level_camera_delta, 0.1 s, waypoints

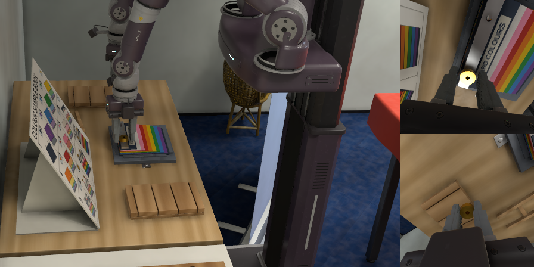R -183 886 1899, -1 100 0, -21 0 -98, 24. L -134 937 1627, 0 100 0, 95 0 32, 35. Base. Camera 996, 4 49 87, 100 -9 0

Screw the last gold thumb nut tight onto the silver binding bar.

R500500500500500500476 L501500500500479501478 B501500500
